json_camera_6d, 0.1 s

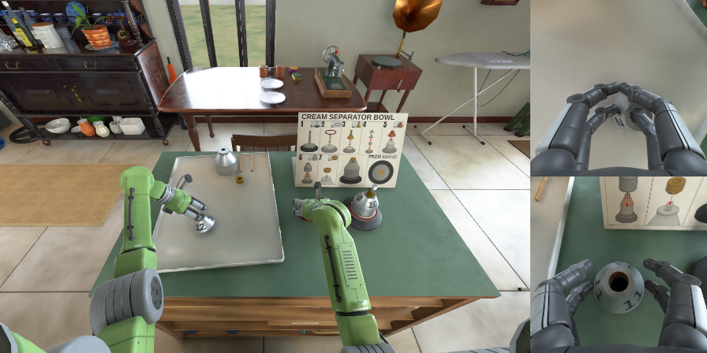R 163 106 812, -3 -1 100, 100 -3 3, 71, tips 19 -44 147, 18 43 146, -18 47 147, -18 -47 147. L -232 125 787, 47 44 77, 71 33 -62, 0, tips 18 7 146, 18 -6 146, -18 -7 145, -18 10 146. Base. Camera 692, 0 -70 -72
{"right": {"position": [0.163, 0.106, 0.812], "rotation": [-0.030, -0.999, -0.012, 0.999, -0.030, 0.031], "gripper": 0.071, "thumb": [0.019, -0.044, 0.147], "index": [0.018, 0.043, 0.146], "middle": [-0.018, 0.047, 0.147], "ring": [-0.018, -0.047, 0.147]}, "left": {"position": [-0.232, 0.125, 0.787], "rotation": [0.527, -0.836, 0.155, 0.708, 0.331, -0.624], "gripper": 0.000, "thumb": [0.018, 0.007, 0.146], "index": [0.018, -0.006, 0.146], "middle": [-0.018, -0.007, 0.145], "ring": [-0.018, 0.010, 0.146]}, "base": [0.000, 0.000, 0.000]}

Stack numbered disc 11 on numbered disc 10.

{"right": {"position": [0.163, 0.099, 0.805], "rotation": [-0.030, -0.999, -0.012, 0.999, -0.031, 0.030], "gripper": 0.066, "thumb": [0.019, -0.044, 0.147], "index": [0.018, 0.038, 0.146], "middle": [-0.018, 0.041, 0.147], "ring": [-0.018, -0.041, 0.147]}, "left": {"position": [-0.231, 0.118, 0.781], "rotation": [0.527, -0.836, 0.155, 0.708, 0.331, -0.624], "gripper": 0.000, "thumb": [0.018, 0.006, 0.145], "index": [0.018, -0.003, 0.144], "middle": [-0.018, -0.006, 0.145], "ring": [-0.018, 0.007, 0.145]}, "base": [0.000, 0.000, 0.000]}
